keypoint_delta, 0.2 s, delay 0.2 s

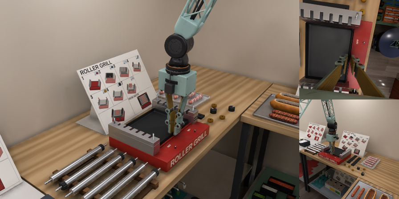R 107 602 1033, 0 100 0, 80 0 -59, 13. Base. Camera 688, 1 42 91, 100 -1 0

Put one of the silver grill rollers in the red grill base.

R500491500500500500500500500
